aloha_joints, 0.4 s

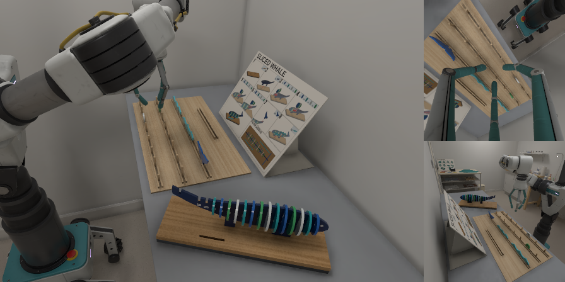R joints 130 26 -100 96 -61 91 135, 479 0 1021, -2 1 -100, -39 92 1, 46, tips 0 -29 200, 25 15 200, -26 15 200. Torso joints 225. Base. Camera 386 -779 1429, 29 76 -59, 95 -32 5
[2.270, 0.450, -1.747, 1.674, -1.073, 1.593, 2.352, 0.26, 0.000, -0.029, 0.200, 0.025, 0.015, 0.200, -0.026, 0.015, 0.200, 0.225, 0.000, 0.000, 0.000]

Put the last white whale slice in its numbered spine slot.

[2.237, 0.166, -1.716, 1.551, -1.069, 1.530, 2.398, 0.26, 0.000, -0.029, 0.200, 0.025, 0.014, 0.200, -0.026, 0.015, 0.200, 0.225, 0.000, 0.000, 0.000]
